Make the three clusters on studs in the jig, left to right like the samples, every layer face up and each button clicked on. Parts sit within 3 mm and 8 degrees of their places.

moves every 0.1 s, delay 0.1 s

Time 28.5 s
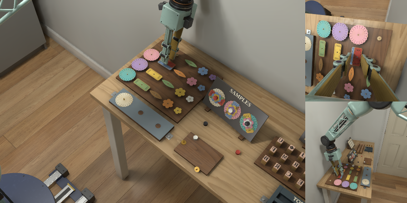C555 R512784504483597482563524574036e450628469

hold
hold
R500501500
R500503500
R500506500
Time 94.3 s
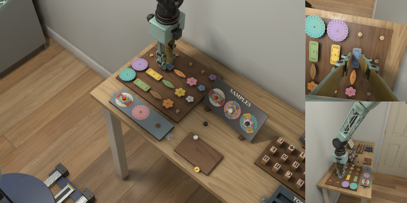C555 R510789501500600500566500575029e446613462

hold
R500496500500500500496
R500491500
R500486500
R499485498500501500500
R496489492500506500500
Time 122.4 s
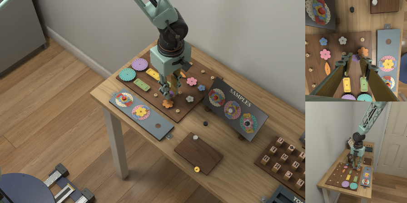C555 R510782456502600501418502443028e450599434

R452503472499516503500
R456506474499514503500
R463507478499512503500
R472507484499509502500
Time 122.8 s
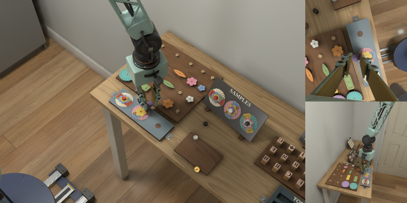C555 R490784445502600501407502463028e446591430

R483505491499505502500
R492503496499503502500
hold
R500501500
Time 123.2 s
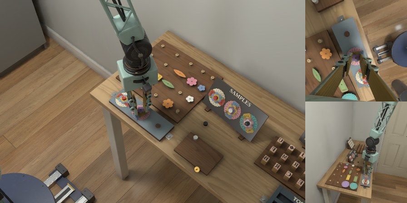C555 R484786441500600500405500470028e445590428

hold
hold
R500500500
R500502500
R500503500
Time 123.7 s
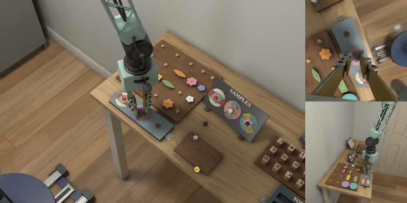C555 R484786441500600500405500470028e445591428

R501504500
R500503500
R500503500
hold
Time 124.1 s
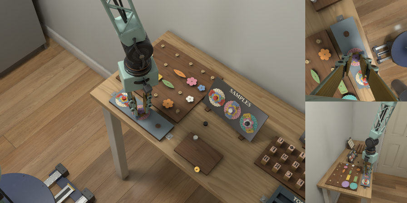C555 R484787441500600500405500470028e446592429

hold
hold
R500500500500500500510
R500500500500500500505
hold
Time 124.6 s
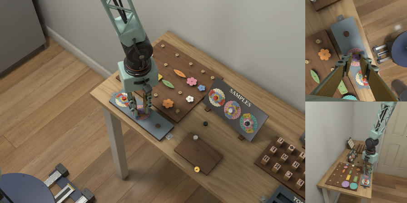C555 R484788441500600500405500470033e446592429

hold
hold
hold
R500497500
R500493500
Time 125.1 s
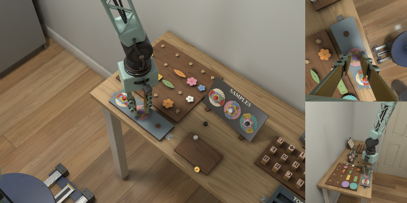C555 R484788441500600500405500470033e446592429

R501488499
R503487498500500500494
R511491494500501500500
R520496489500503500500
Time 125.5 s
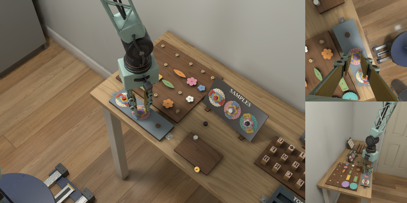C555 R485783441500600500405500470033e444589428

R533499482500505500500
R541500476500506500500
R547501473500507500500
R549501473500507499500
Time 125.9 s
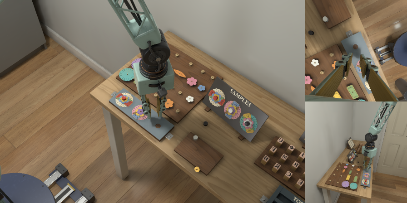C555 R499782432499600500403499477027e448591421

R549500473500507499500
R549500473500507498500
R547501473499507498500
R544502475499506498500
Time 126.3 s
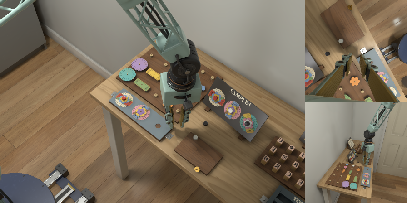C555 R520782421498600501401499488027e456598411

R537503480499505498500
R528503484499504498500
R516502491
R508502496500501498500
